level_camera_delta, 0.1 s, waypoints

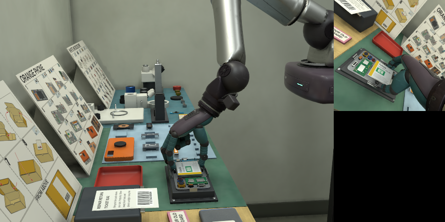R 39 365 888, -1 100 0, -100 -1 -9, 53, tips 15 12 124, 24 80 125, 6 80 125, -10 43 56, -22 42 51. Base. Camera 406, -1 25 97, 100 2 0

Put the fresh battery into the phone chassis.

R500502500500500500486t500501500i500500501m500500501r500500500l500500500 B500501500
